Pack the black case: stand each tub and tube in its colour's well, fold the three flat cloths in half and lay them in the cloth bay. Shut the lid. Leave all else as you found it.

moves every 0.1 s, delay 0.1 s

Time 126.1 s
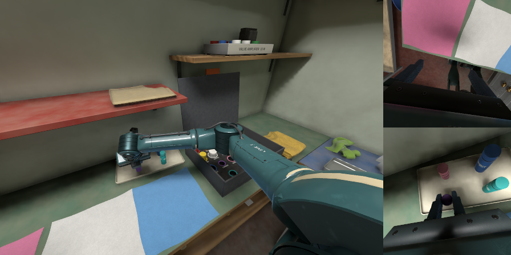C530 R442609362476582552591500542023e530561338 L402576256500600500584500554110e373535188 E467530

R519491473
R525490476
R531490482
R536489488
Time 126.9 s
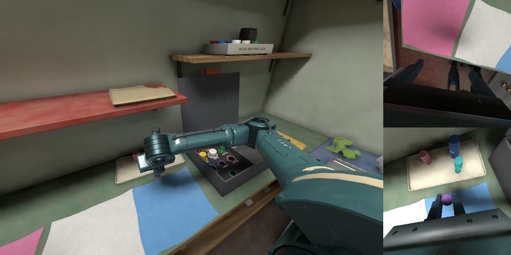C530 R471599349476582552591500542023e556557340 L402576256500600500584500554110e373535188 E467530

R542488501
R541488506
R541488511
R540488515
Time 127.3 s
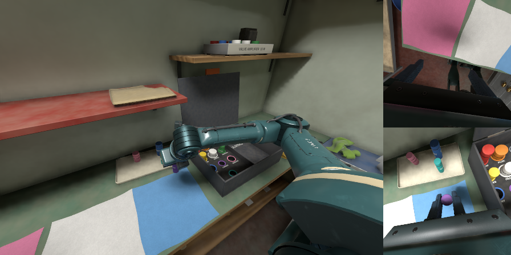C530 R489593351476582552591500542023e576553334 L402576256500600500584500554110e373535188 E467530

R539489517
R539491518
R539494519
R539496520
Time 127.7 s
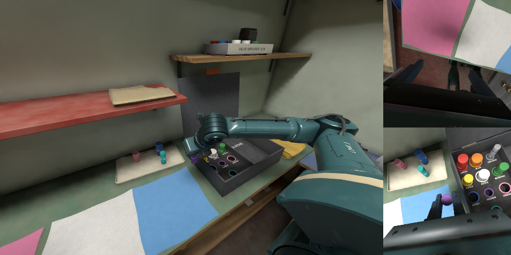C530 R506589358476582552591500542023e594549324 L402576256500600500584500554110e373535188 E467530

R540498520
R539501519500499500500
R537503518
R533507513
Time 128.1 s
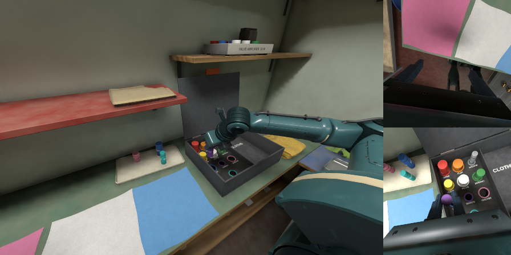C530 R523590367475582552590500543023e607546311 L402576256500600500584500554110e373535188 E467530

R529512507500499500500
R524518501
R519524496
R515523494500499500500
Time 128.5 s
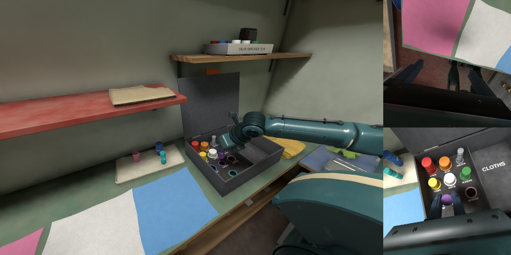C530 R534597368475582552590500543023e613544302 L402576256500600500584500554110e373535188 E467530

R512520494e506499490
R509515495e504501493
R505509497
R502505498
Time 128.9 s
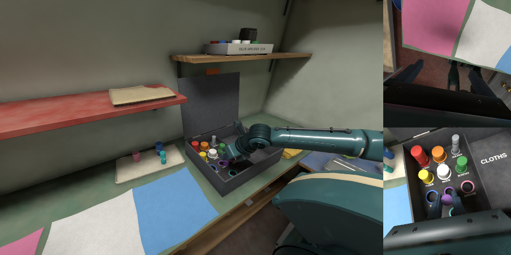C530 R538604366474582552590500544023e615543298 L402576256500600500584500554110e373535188 E467530

hold
R500500500
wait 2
R500500502
R499501504
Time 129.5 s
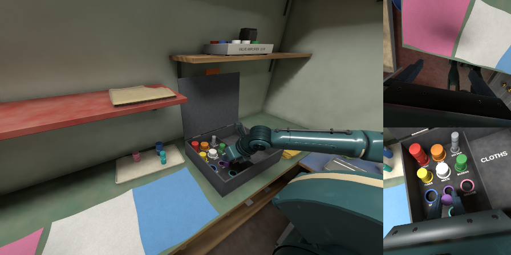C530 R539605366475582552590500544023e615543298 L402576256500600500584500554110e373535188 E467530

R497502507
R495502509
R495502511
R496503511
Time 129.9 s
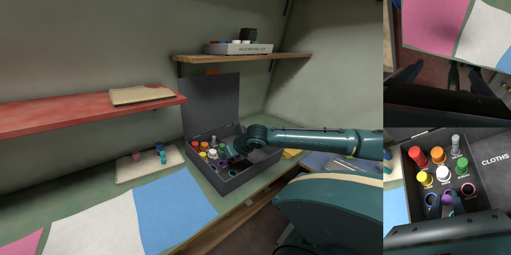C530 R537605370475582551590500544023e613544302 L402576256500600500584500554110e373535188 E467530

R496503509
R497502507
R498501504
R499501501
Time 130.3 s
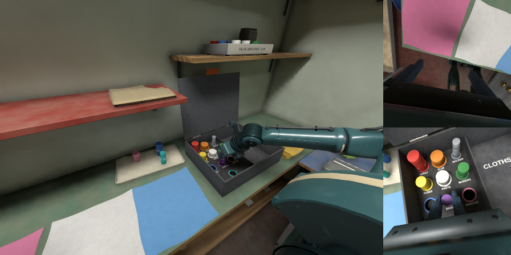C530 R536607373475582551590500544023e611545305 L402576256500600500584500554110e373535188 E467530

R500501500
hold
hold
R501501500
R501502500
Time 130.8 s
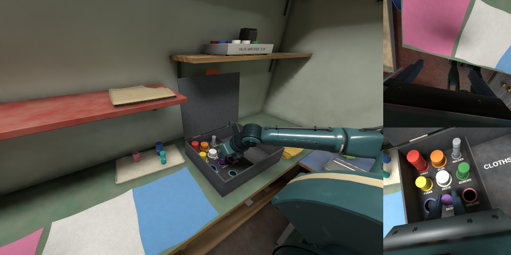C530 R536607373475582552590500544023e611545305 L402576256500600500584500554110e373535188 E467530

R500503500
R500504500
R500504499
R500503499
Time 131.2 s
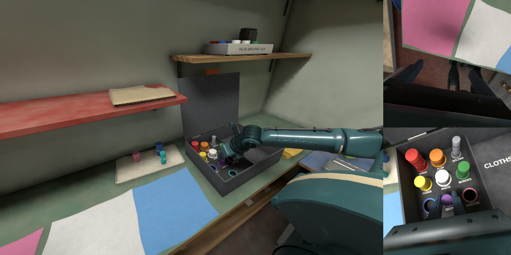C530 R536608373475582552590500544023e611545305 L402576256500600500584500554110e373535188 E467530

hold
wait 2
R500501500
R500502500
R500505500
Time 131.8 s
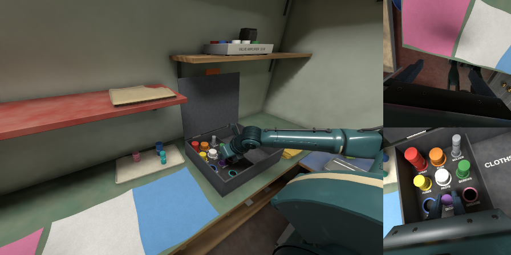C530 R536609373475582552590500544023e611545305 L402576256500600500584500554110e373535188 E467530

R500507500
R500507500
R500506500
R500505501
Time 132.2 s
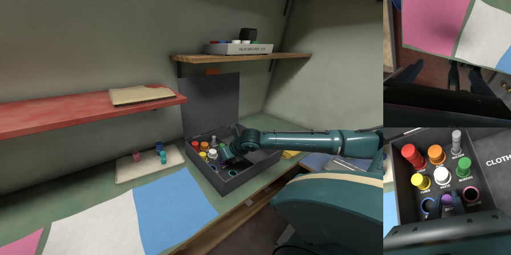C530 R536612373475582552590500544023e610546306 L402576256500600500584500554110e373535188 E467530

R500503500
hold
hold
R500500500
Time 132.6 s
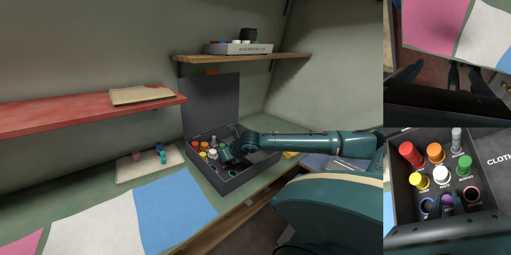C530 R536613373475582552590500544023e610546306 L402576256500600500584500554110e373535188 E467530

hold
R500500500500500500510
R500500500500500500508
hold
hold
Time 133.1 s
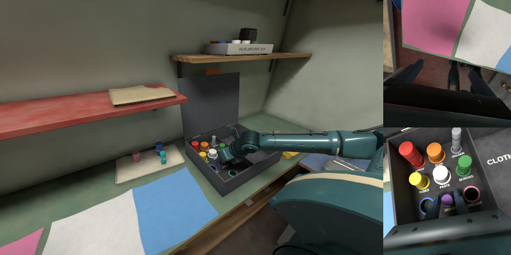C530 R536613373475582552590500544031e610546306 L402576256500600500584500554110e373535188 E467530

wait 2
R500498499
R501495498
R502490496
R502486494
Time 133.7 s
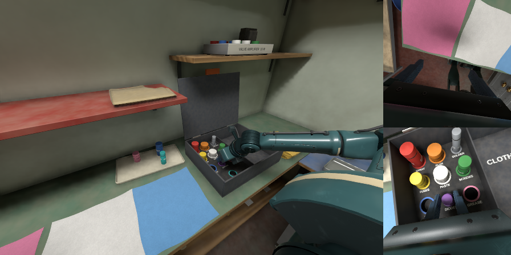C530 R536612372475582551590500544031e611545305 L402576256500600500584500554110e373535188 E467530

R500482491500499500500
R495481487
R488481483500499500500
R482483480500498500503
